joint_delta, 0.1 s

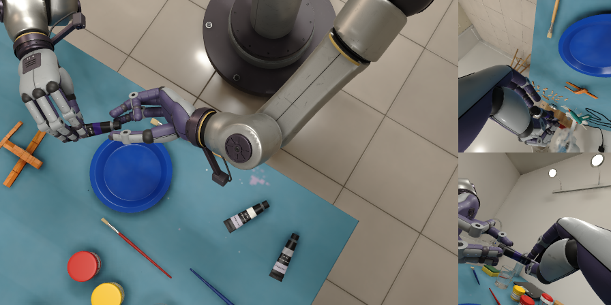R joints -3 68 70 -71 -60 38, 744 36 938, 36 79 -50, 35 38 86, 2, tips 16 39 137, 23 59 138, 5 57 137, -12 54 133. L joints 9 51 83 -120 -55 -66, 695 87 935, 73 -68 -7, 57 56 60, 32, tips 16 -28 137, 25 -76 138, 6 -75 138, -11 -31 88. Camera 716 345 1683, -13 -10 -99, -61 79 0

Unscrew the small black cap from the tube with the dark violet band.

R500500500500500500498t501526489i498481491m500497498r500497498 L466445578468670342497t500499500i500502500m500501500r500500500
